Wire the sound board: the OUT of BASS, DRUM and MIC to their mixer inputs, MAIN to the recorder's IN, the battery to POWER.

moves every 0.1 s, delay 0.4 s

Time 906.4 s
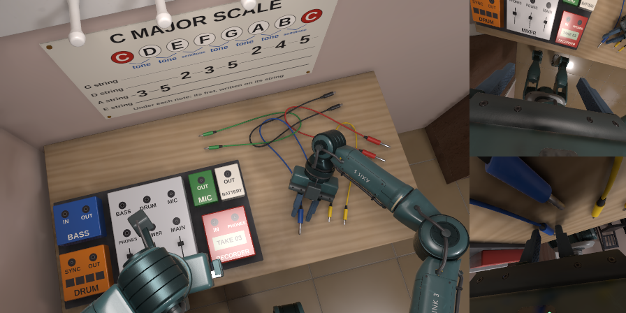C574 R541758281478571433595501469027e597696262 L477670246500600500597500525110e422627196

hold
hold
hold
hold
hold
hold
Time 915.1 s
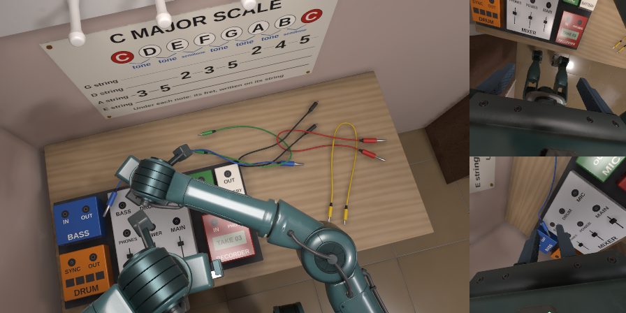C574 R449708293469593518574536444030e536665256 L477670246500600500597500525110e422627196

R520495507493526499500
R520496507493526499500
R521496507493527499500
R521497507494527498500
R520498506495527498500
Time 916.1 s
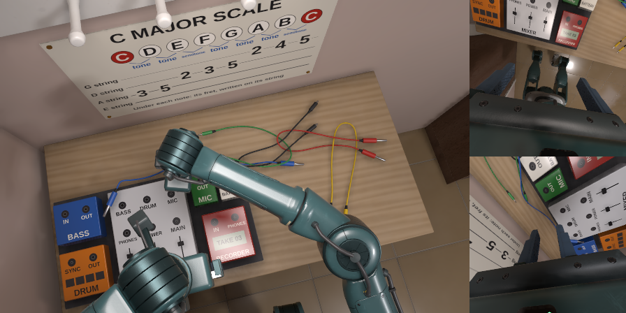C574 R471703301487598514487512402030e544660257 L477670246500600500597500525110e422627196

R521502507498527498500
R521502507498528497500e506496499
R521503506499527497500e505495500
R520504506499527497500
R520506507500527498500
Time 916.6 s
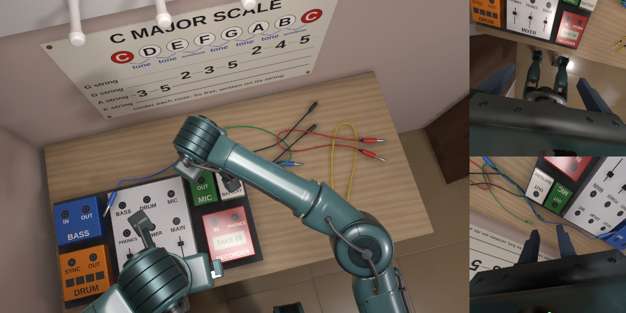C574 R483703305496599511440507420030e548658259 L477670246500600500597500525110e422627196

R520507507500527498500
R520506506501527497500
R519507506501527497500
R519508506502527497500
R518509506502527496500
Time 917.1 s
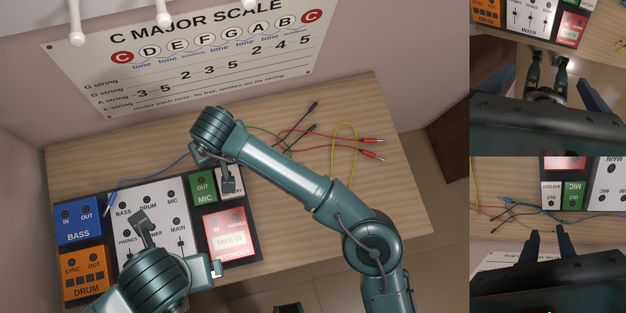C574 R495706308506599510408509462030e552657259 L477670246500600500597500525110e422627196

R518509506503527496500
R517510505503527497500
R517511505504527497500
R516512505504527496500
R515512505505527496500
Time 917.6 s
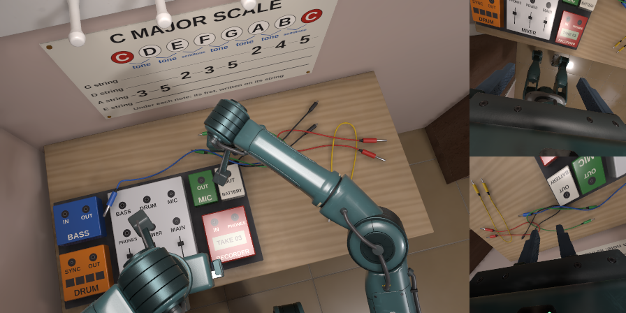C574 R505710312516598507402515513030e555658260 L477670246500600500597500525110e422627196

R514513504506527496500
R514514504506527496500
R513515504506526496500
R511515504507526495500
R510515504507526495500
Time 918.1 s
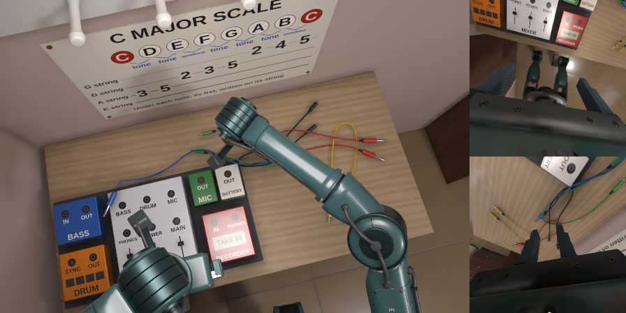C574 R514716315525597505423517561030e556660262 L477670246500600500597500525110e422627196

R510516503508526495500
R510518502508525496500
R508522502508523496500
R507524502507519496500
R506525501505513497500
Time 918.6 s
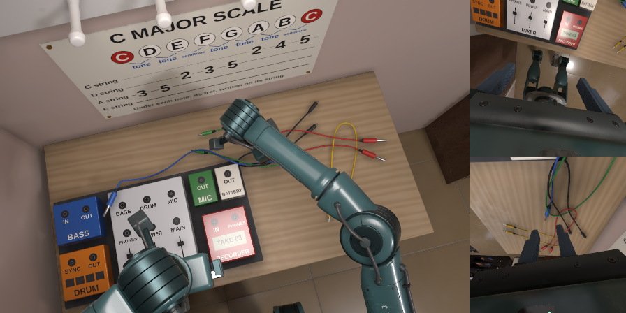C574 R521725317535594502464512593030e555665263 L477670246500600500597500525110e422627196

R504523501503508498500
R503518501501504499500
R501510501
hold
R500500500
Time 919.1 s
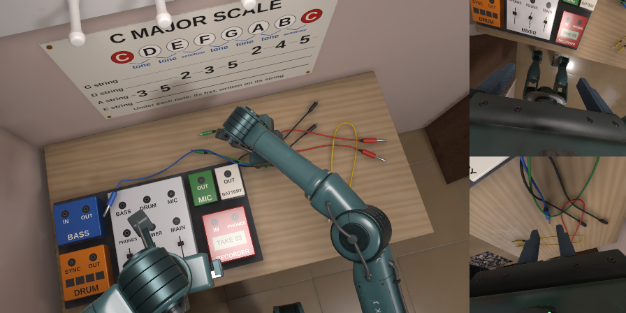C574 R525737318541591500499501600030e553671264 L477670246500600500597500525110e422627196

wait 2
R502503500
R505507499500500499500
R509513499500500497500
R512518499500499496500
R512520499500499496500e508513502
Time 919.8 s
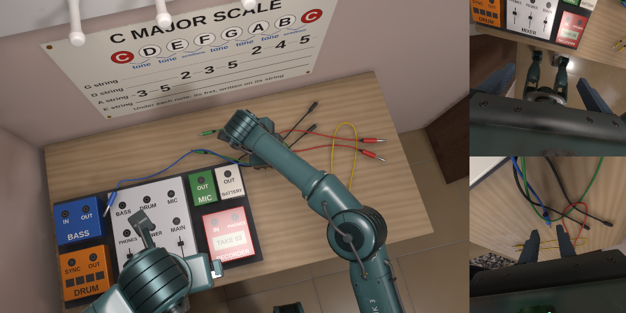C574 R525741318541591500501500600030e552674264 L477670246500600500597500525110e422627196

R512520499500499497500
R510518499
R507515500500500499500
R504512500
R501509500
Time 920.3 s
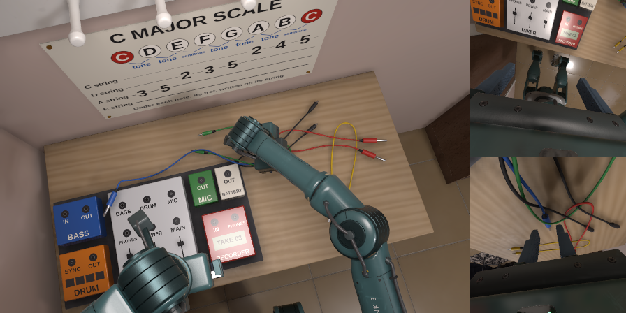C574 R530748318546589500500500600030e554678265 L477670246500600500597500525110e422627196

R500506500
R500503500
R500501500
hold
hold
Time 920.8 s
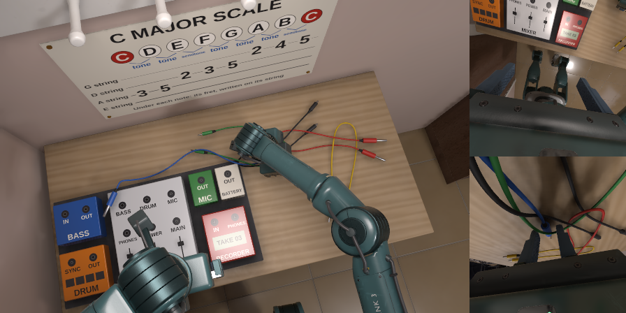C574 R534756317548588500500500600030e556683266 L477670246500600500597500525110e422627196

R500500500500500500470
hold
hold
hold
hold
hold
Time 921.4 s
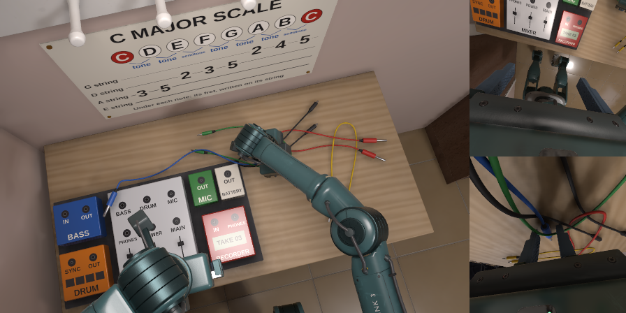C574 R534757317548588500500500600025e556683266 L477670246500600500597500525110e422627196

hold
hold
hold
hold
hold
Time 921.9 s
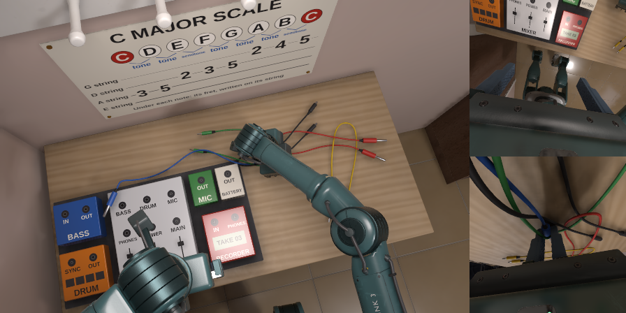C574 R534757317548588500500500600012e556683266 L477670246500600500597500525110e422627196

hold
hold
R499495500
R499487499
R497475499
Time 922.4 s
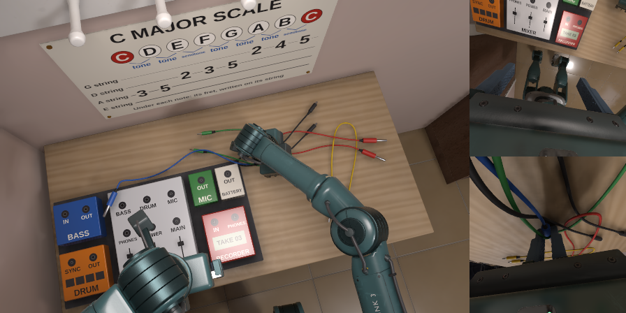C574 R534757317548588500500500600012e556683266 L477670246500600500597500525110e422627196

R495464499
R491456497500500501500
R486453496499500503500
R481453495499500506500
R476455493499500508500
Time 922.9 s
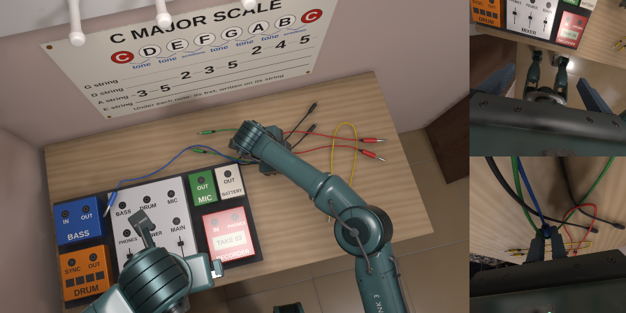C574 R533749317548588500500500600012e556680266 L477670246500600500597500525110e422627196

R470459491498499511500
R465463490497499514500
R460467489497499516500
R456470488497498517500
R452474487497498518500
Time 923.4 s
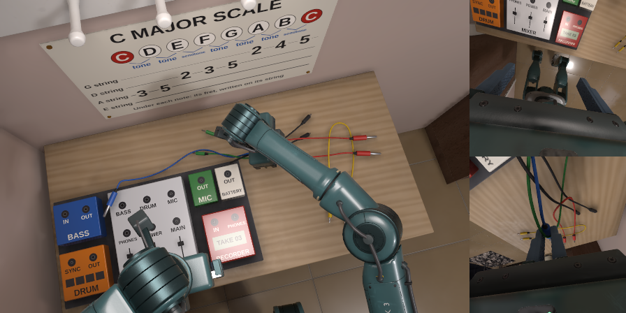C574 R523724314538592499499501600012e556666263 L477670246500600500597500525110e422627196

R450478486498499518500
R448483485498499519500
R448487486498498519500
R447492486498498518500
R446496485498499518500
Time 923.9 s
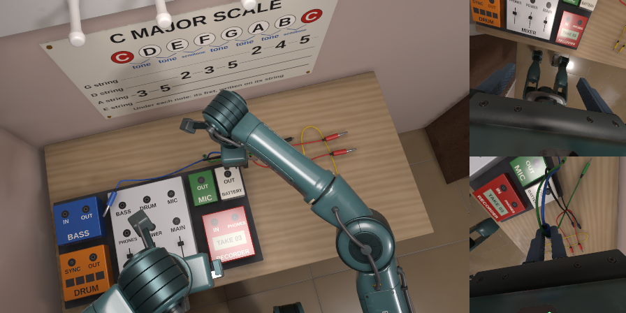C574 R499707307508600494495506600012e551661260 L477670246500600500597500525110e422627196

R447500485499499519500
R448504486499499519500
R449509486499498520500
R450515486499498520500
R453520488499499521500
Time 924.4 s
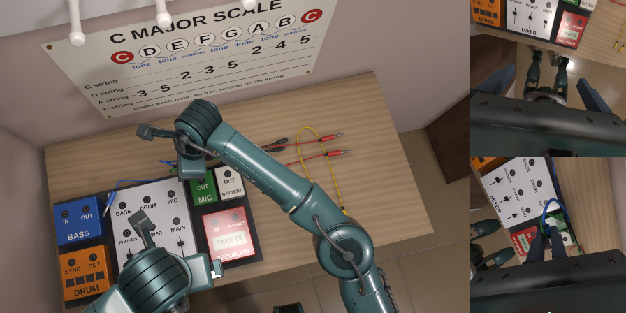C574 R469702299474596490490507599012e542662258 L477670246500600500597500525110e422627196

R457525489499499521500
R464529491500499520500
R471531492500500519500
R480530495500500515500
R488527497500500509500
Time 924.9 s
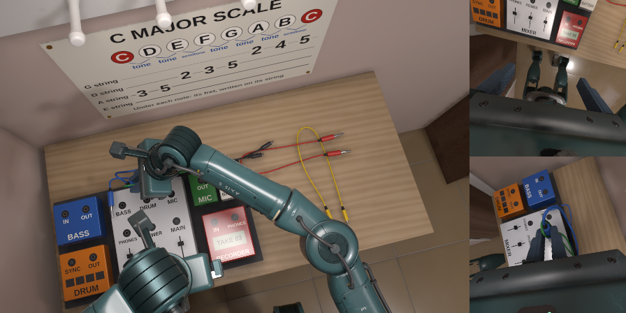C574 R442710292441579487485504599012e539672259 L477670246500600500597500525110e422627196

R493521498500500505500
R497517499
R499511500
R499507500
hold
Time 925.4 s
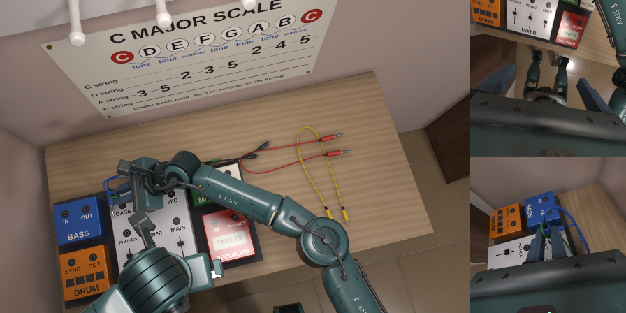C574 R430726288422561486483500599012e539689260 L477670246500600500597500525110e422627196

R500501499
hold
hold
hold
hold
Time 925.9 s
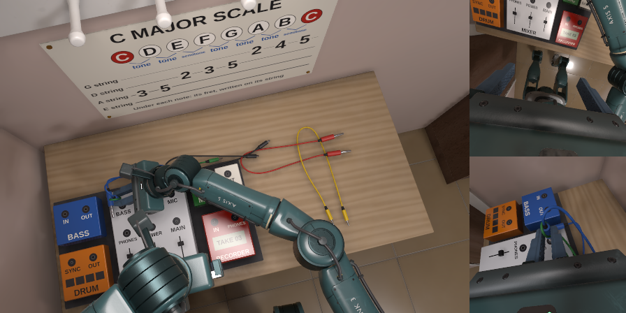C574 R429730288421560487483500599012e538693259 L477670246500600500597500525110e422627196

hold
hold
R499502499
R498503498
R497505498
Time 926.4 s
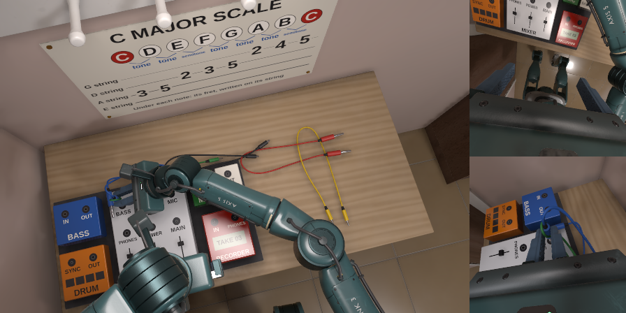C574 R429730288421560487483500599012e538693259 L477670246500600500597500525110e422627196

R497506498
R498506499
R500506500
R500506500
R500507500
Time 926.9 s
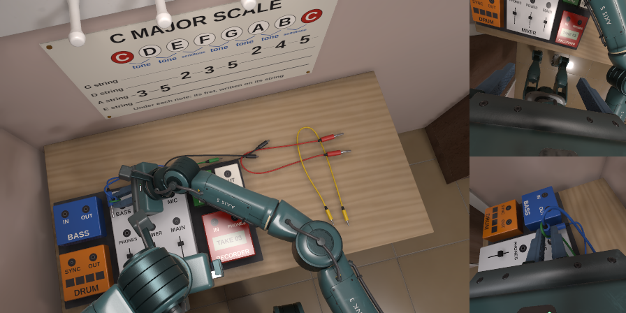C574 R428732287421560486483500599012e538693259 L477670246500600500597500525110e422627196

R500506500
R500504500
hold
hold
hold
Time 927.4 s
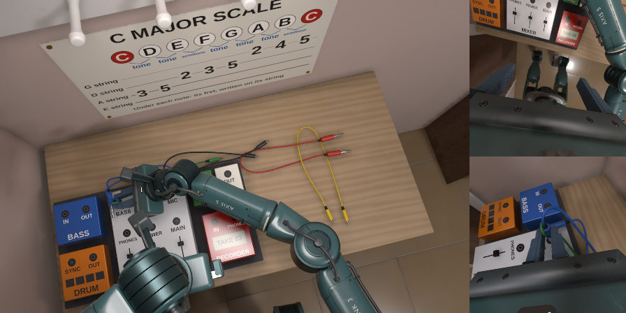C574 R428735287421560487483500599012e537695258 L477670246500600500597500525110e422627196

R500503499
R500507500500500499500
R500511500
R500514500
R501517500500500498500
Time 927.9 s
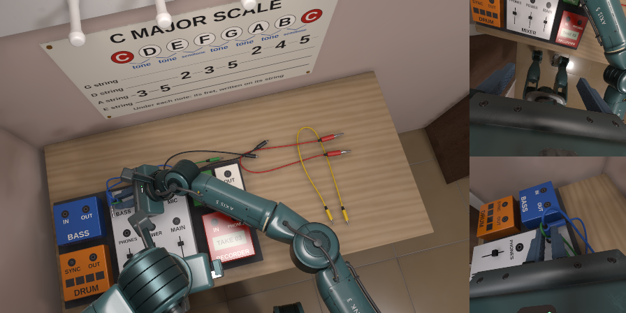C574 R428736287421560487483500599012e537696258 L477670246500600500597500525110e422627196

R502518501
R502519501500500497500
R502516501
R502513501500500497500
hold
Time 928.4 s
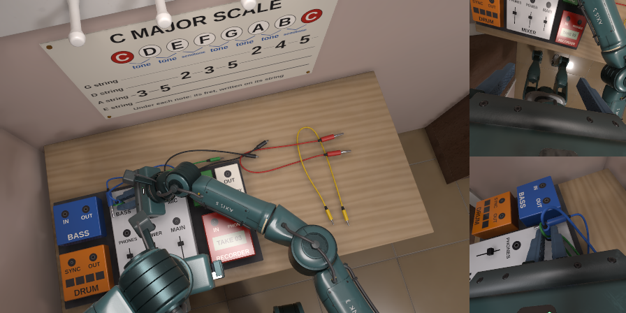C574 R428740287422561486483500599013e536698257 L477670245500600500597500525110e422627196

hold
R501509501500500497500
R501506501500500498500
R500502501499500499500
R500499501499500500500
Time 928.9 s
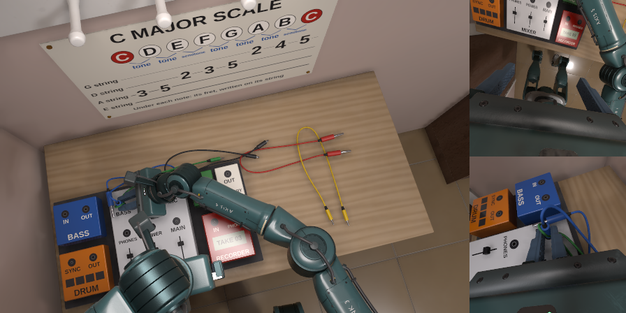C574 R428742287422560487483500599012e536699257 L477670245500600500597500525110e422627196

R500498501
hold
hold
R500498501500500501516
hold
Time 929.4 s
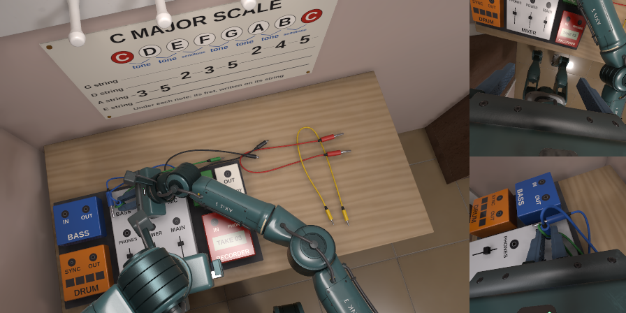C574 R428742287422561486483500599012e536699257 L477670246500600500597500525110e422627196

hold
hold
hold
hold
R501499500
R503497500
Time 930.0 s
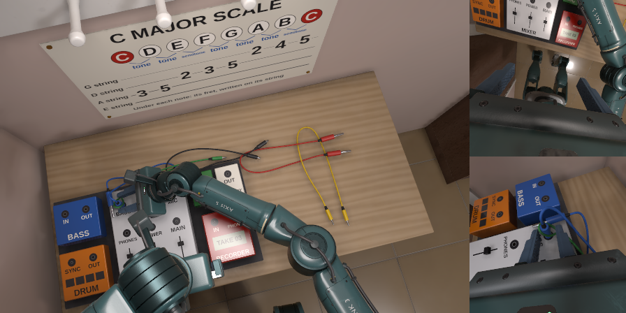C574 R428741287421560486483500599028e536699257 L477670246500600500597500525110e422627196

R508493501
R513488502
R516481503
R519474503
R519470503
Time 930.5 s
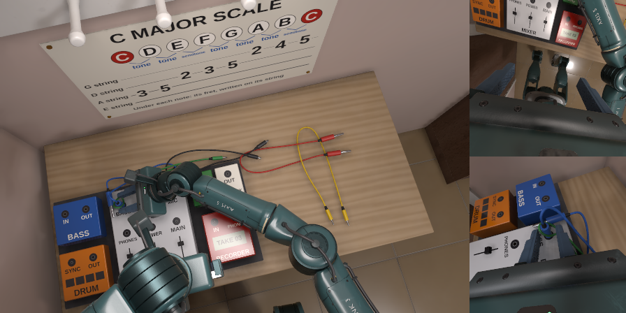C574 R429740287421560486483500599028e537699258 L477670246500600500597500525110e422627196

R517470503
R513475502
R509483501
R505491501
hold
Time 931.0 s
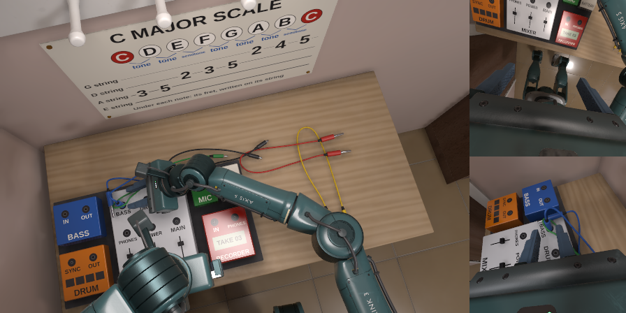C574 R438729289421560487483500599028e549692263 L477670246500600500597500525110e422627196

R500499500
hold
hold
B500499500
B500494500
